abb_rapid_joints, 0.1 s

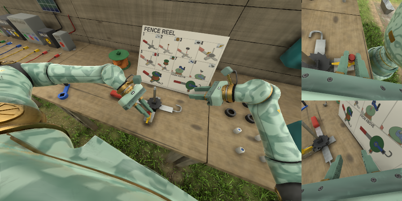R joints 51 21 -37 98 -131 84 -57, 540 -1 88, 16 80 -58, 98 -20 0, 48. L joints 61 73 -69 131 -82 56 -72, 345 146 77, -8 -79 -61, -100 9 0, 17. Torso joints 268. Base. Camera 160 35 454, 53 28 -80, 47 -88 0
T_ROB_R: MoveAbsJ [51.5,20.5,-37.2,98.0,-131.4,84.2,-57.1], vmax, fine, tool0;
T_ROB_R: g_MoveTo 47.9;
T_ROB_L: MoveAbsJ [61.1,73.4,-68.7,131.3,-82.0,55.7,-72.0], vmax, fine, tool0;
T_ROB_L: g_MoveTo 16.7;
Set_torso [268.2];
Set_base [0.0,0.0,0.0];

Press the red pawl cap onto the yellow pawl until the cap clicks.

T_ROB_L: MoveAbsJ [61.1,73.4,-68.6,131.2,-81.8,55.9,-72.2], vmax, fine, tool0;
T_ROB_L: g_MoveTo 0.0;
Set_base [-0.1,0.1,0.0];
